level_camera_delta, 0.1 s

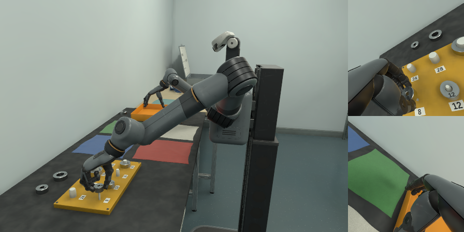R -119 397 1598, 0 100 0, -98 0 18, 96, tips 17 -13 122, 29 106 123, 6 107 125, -18 107 121. L -240 455 739, 0 100 0, 99 0 13, 23, tips 17 -23 123, 25 -63 125, 6 -61 124, -14 -43 56. Base. Camera 523, 0 28 96, 100 -2 0

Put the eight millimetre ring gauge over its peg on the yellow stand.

R500500500 L499511500500500500486t503476493i499513495m500510496r500501500 B500500500
